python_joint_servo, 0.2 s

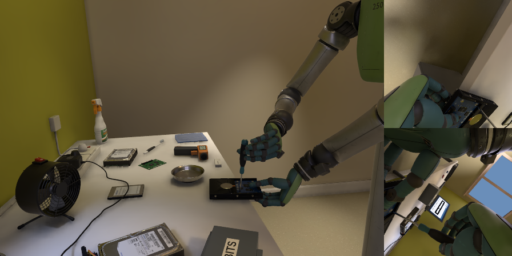R joints 21 27 -56 98 -26 -13 -28, 568 2 132, 99 7 -13, -8 100 -6, 13, tips 12 30 126, 21 58 124, 4 58 123, -12 66 122, -27 70 109. L joints 63 15 -126 87 -9 -52 -80, 527 -25 4, 84 -54 -6, -4 -18 98, 10, tips 16 -30 126, 22 -57 124, 4 -54 121, -12 -53 120, -28 -62 109. Camera 878 607 373, -25 -94 -24, -96 27 -4
right.servo_j([0.373, 0.470, -0.976, 1.707, -0.462, -0.228, -0.493])
right.gripper.move(0.013)
right.move_thumb(0.012, 0.030, 0.126)
right.move_index(0.021, 0.058, 0.124)
right.move_middle(0.004, 0.058, 0.123)
right.move_ring(-0.012, 0.066, 0.122)
right.move_little(-0.027, 0.070, 0.109)
left.servo_j([1.093, 0.258, -2.194, 1.526, -0.151, -0.900, -1.397])
left.gripper.move(0.010)
left.move_thumb(0.016, -0.030, 0.126)
left.move_index(0.022, -0.057, 0.124)
left.move_middle(0.004, -0.054, 0.121)
left.move_ring(-0.012, -0.053, 0.120)
left.move_little(-0.028, -0.062, 0.109)

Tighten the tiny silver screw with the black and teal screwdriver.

right.servo_j([0.245, 0.315, -0.853, 1.705, -0.614, -0.381, -0.522])
right.gripper.move(0.000)
right.move_thumb(0.017, 0.059, 0.115)
right.move_index(0.020, 0.046, 0.120)
right.move_middle(0.005, 0.047, 0.118)
right.move_ring(-0.012, 0.065, 0.122)
left.servo_j([1.091, 0.255, -2.195, 1.521, -0.147, -0.899, -1.398])
left.gripper.move(0.000)
left.move_thumb(0.015, -0.052, 0.120)
left.move_index(0.021, -0.047, 0.120)
left.move_middle(0.005, -0.050, 0.119)
left.move_little(-0.027, -0.063, 0.109)
